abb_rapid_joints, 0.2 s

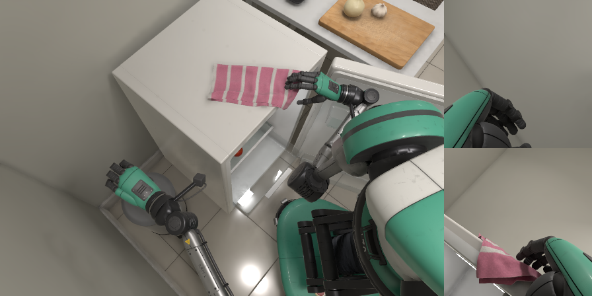R joints 41 -10 128 128 85 -115 -73, 197 -484 827, 81 -23 -54, 52 -15 84, 82, tips 15 -2 124, 21 95 125, 4 95 125, -13 96 122, -27 93 108. L joints 91 5 -83 70 6 -25 72, 691 -208 938, 55 -46 -70, -54 45 -71, 20, tips 15 -29 125, 21 -64 125, 4 -64 125, -12 -65 122, -28 -68 109. Torso joints 158. Camera 425 42 1637, 2 -40 -92, -100 5 -5
T_ROB_R: MoveAbsJ [41.2,-10.2,128.2,128.4,85.4,-114.7,-73.4], vmax, fine, tool0;
T_ROB_R: g_MoveTo 82.3;
T_ROB_R: Set_thumb [14.9,-2.1,124.1];
T_ROB_R: Set_index [20.9,95.3,125.4];
T_ROB_R: Set_middle [3.8,95.1,125.4];
T_ROB_R: Set_ring [-12.6,96.0,121.8];
T_ROB_R: Set_little [-27.0,93.3,107.6];
T_ROB_L: MoveAbsJ [91.1,5.5,-83.3,69.7,5.8,-25.0,71.9], vmax, fine, tool0;
T_ROB_L: g_MoveTo 19.7;
T_ROB_L: Set_thumb [15.2,-29.5,124.5];
T_ROB_L: Set_index [21.1,-64.0,125.3];
T_ROB_L: Set_middle [4.1,-64.3,125.3];
T_ROB_L: Set_ring [-12.5,-64.9,121.6];
T_ROB_L: Set_little [-28.1,-67.5,108.8];
Set_torso [157.5];

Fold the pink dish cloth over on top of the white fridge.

T_ROB_R: MoveAbsJ [42.9,-9.9,127.2,129.5,83.5,-114.7,-73.1], vmax, fine, tool0;
T_ROB_R: g_MoveTo 82.0;
T_ROB_R: Set_thumb [15.0,-2.0,124.1];
T_ROB_R: Set_index [20.8,95.5,125.4];
T_ROB_R: Set_middle [3.9,95.5,125.4];
T_ROB_R: Set_ring [-12.6,96.2,121.7];
T_ROB_R: Set_little [-27.7,95.8,106.6];
T_ROB_L: MoveAbsJ [91.1,5.4,-83.3,69.6,5.7,-24.9,71.9], vmax, fine, tool0;
T_ROB_L: g_MoveTo 20.3;
T_ROB_L: Set_thumb [15.0,-28.8,124.4];
T_ROB_L: Set_index [21.1,-64.2,125.4];
T_ROB_L: Set_middle [4.1,-64.0,125.8];
T_ROB_L: Set_ring [-12.5,-65.0,121.6];
T_ROB_L: Set_little [-28.0,-67.7,108.8];
